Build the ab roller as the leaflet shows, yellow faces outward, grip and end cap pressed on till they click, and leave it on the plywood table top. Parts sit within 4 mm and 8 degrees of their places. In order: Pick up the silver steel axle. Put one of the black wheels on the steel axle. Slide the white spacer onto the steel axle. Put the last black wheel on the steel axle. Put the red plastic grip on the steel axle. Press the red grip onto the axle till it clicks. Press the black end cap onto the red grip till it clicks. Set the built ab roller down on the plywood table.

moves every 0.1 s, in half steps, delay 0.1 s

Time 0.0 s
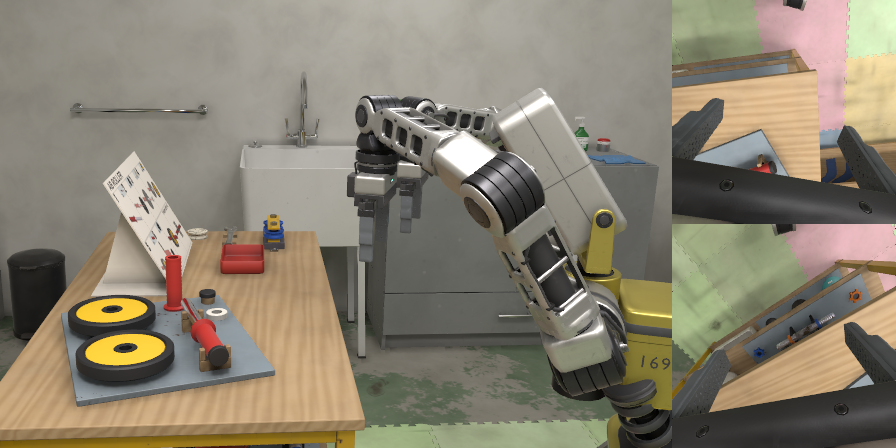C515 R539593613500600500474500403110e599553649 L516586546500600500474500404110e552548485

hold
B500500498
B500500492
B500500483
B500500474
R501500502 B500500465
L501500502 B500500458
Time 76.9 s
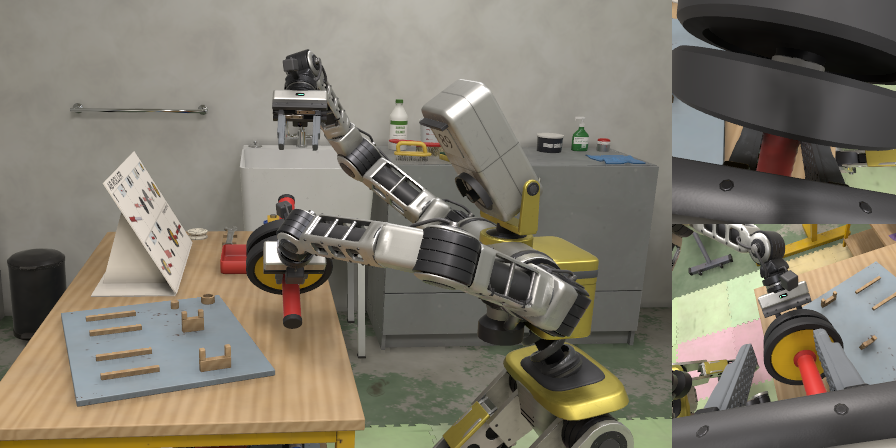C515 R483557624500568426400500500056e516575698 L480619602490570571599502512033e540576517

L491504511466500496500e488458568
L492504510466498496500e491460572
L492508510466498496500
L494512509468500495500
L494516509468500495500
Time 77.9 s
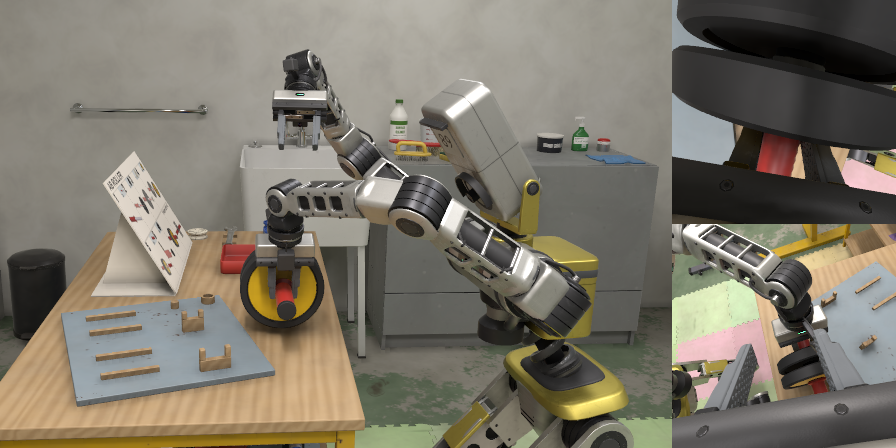C515 R482557624500568426400500500056e516575698 L476630606496597525599501512033e534568548

L501512502
L502506499
L502500499
hold
hold
hold
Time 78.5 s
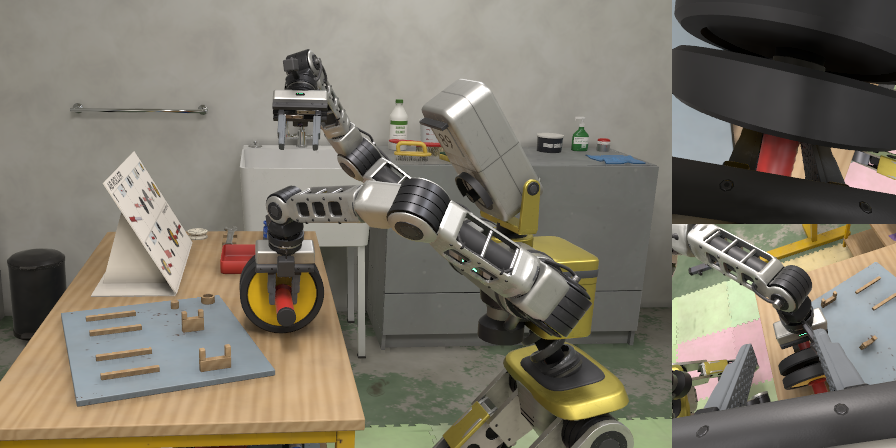C515 R483557624500568426400500500056e516575698 L476632606496596526599501512033e534569547

hold
L500502500498500501532
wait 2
L500502500
L501488497
L502466492
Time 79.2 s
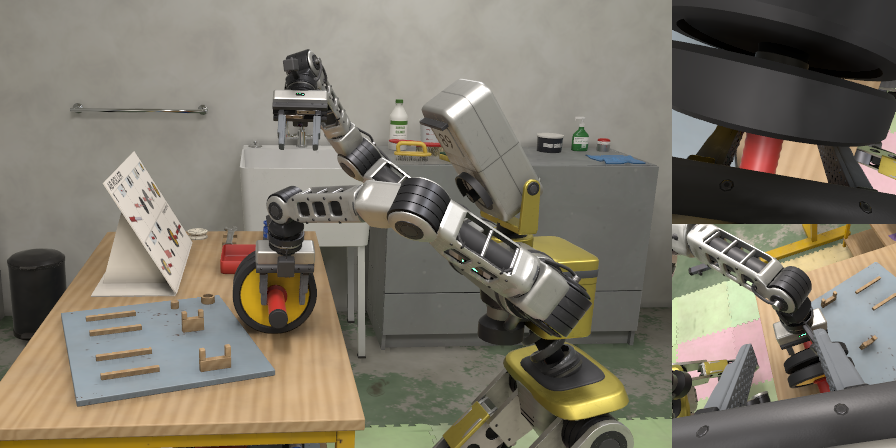C515 R483557624500568426400500500056e516575698 L476632606495597525599502512065e534569547

L503442486e514478500
L503428483e518474502
L503420483
L503420486
L502428489
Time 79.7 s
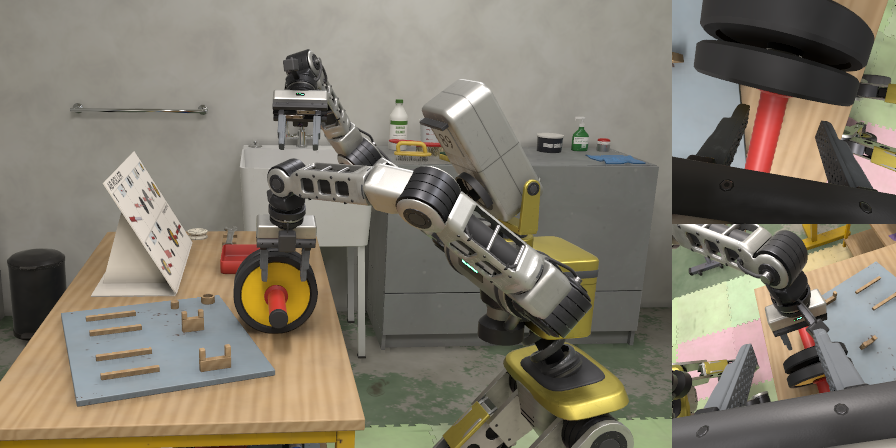C515 R483557624500567426400500500056e516575698 L477617603495597525599502512065e538564547

L502440492
L501460494
hold
L500498500
hold
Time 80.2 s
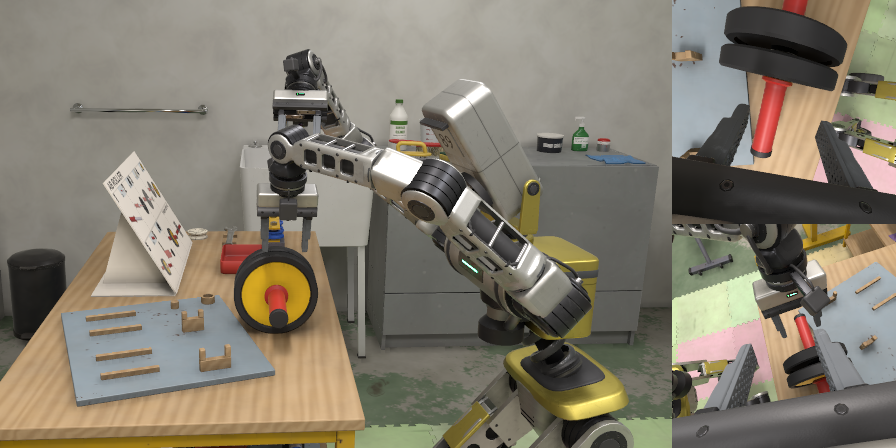C515 R483557624500567426400500500056e516575698 L477603601495597525599502512065e540561548

hold
L500500500
hold
hold
hold
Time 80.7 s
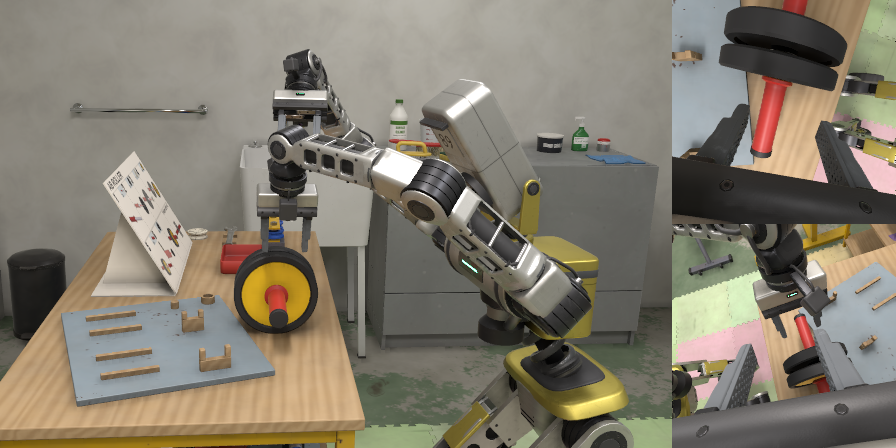C515 R483557624500568426400500500056e516575698 L477603601495597525599502512065e540561548

hold
hold
hold
hold
hold
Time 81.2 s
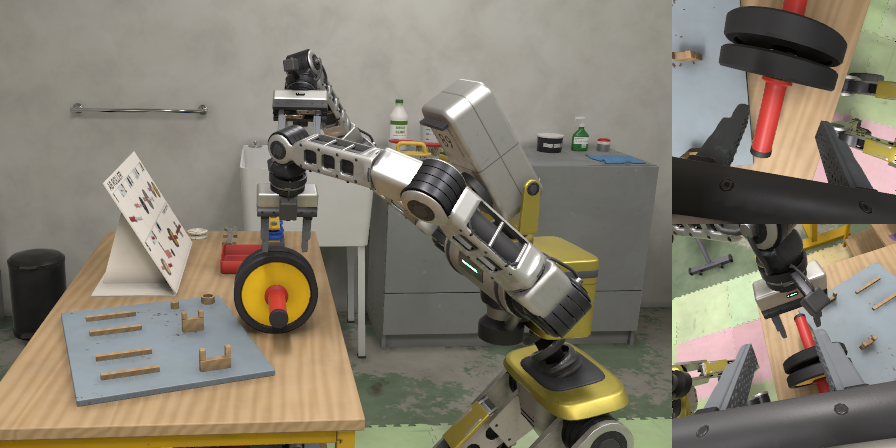C515 R483557624500568426400500500056e516575698 L477603601495597525599502512065e540561548

done
